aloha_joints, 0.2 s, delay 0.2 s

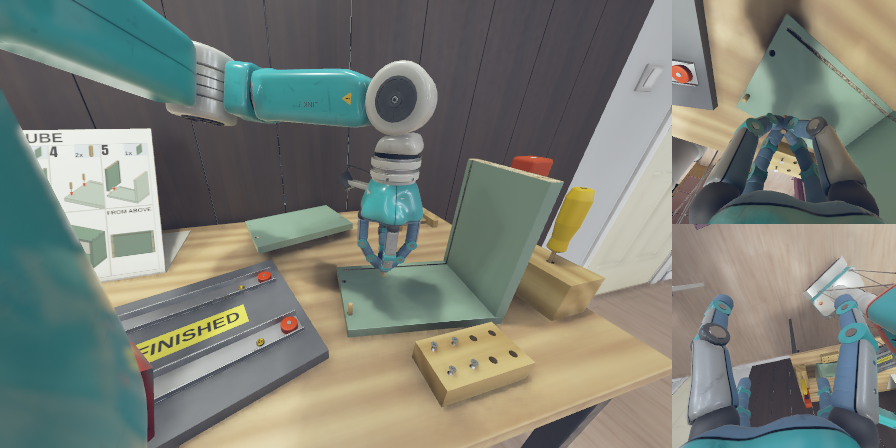R joints 9 147 4 84 -33 104 92, 306 -455 530, 0 0 -100, 0 100 0, 126, tips 0 -73 123, 72 0 123, 0 72 123, -72 0 123. L joints 60 56 -66 116 -104 87 112, 393 221 91, -1 1 -100, 75 66 0, 2, tips 0 7 123, 7 0 123, 0 -8 123, -8 0 123. Torso joints 447. Base. Head 46 26. Camera 141 66 292, 63 65 -43, 72 -70 0
[1.052, 0.978, -1.147, 2.028, -1.818, 1.525, 1.957, 0.02, 0.000, 0.007, 0.123, 0.007, 0.000, 0.123, 0.000, -0.008, 0.123, -0.008, 0.000, 0.123, 0.157, 2.562, 0.064, 1.467, -0.582, 1.820, 1.614, 1.00, 0.000, -0.073, 0.123, 0.072, 0.000, 0.123, 0.000, 0.072, 0.123, -0.072, 0.000, 0.123, 0.447, 0.000, 0.000, 0.000, 0.799, 0.448]

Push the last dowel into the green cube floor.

[0.926, 1.149, -1.125, 2.053, -1.845, 1.441, 1.985, 0.00, 0.000, -0.004, 0.115, -0.011, 0.000, 0.112, 0.000, 0.010, 0.112, 0.010, 0.000, 0.111, 0.156, 2.561, 0.064, 1.466, -0.583, 1.819, 1.613, 1.00, 0.000, -0.073, 0.123, 0.072, 0.000, 0.123, 0.000, 0.072, 0.123, -0.072, 0.000, 0.123, 0.447, 0.000, 0.000, 0.000, 0.797, 0.448]
